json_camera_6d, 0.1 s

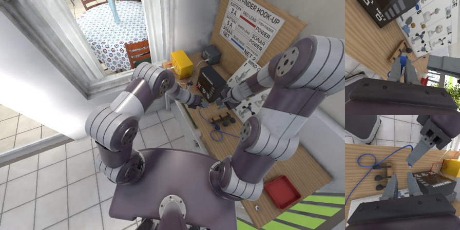R 254 -58 713, -20 21 96, -57 -82 6, 28. L 191 -58 769, 78 23 58, 59 6 -81, 15. Base. Camera 807, 0 -49 -87
{"right": {"position": [0.254, -0.058, 0.713], "rotation": [-0.794, 0.535, -0.289, -0.573, -0.817, 0.061], "gripper": 0.028}, "left": {"position": [0.191, -0.058, 0.769], "rotation": [0.220, -0.971, 0.090, 0.587, 0.058, -0.808], "gripper": 0.015}, "base": [0.000, 0.000, 0.000]}

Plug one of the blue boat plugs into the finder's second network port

{"right": {"position": [0.254, -0.058, 0.713], "rotation": [-0.793, 0.536, -0.290, -0.574, -0.817, 0.060], "gripper": 0.028}, "left": {"position": [0.195, -0.072, 0.812], "rotation": [0.327, -0.941, -0.091, 0.598, 0.281, -0.751], "gripper": 0.000}, "base": [0.000, 0.000, 0.000]}
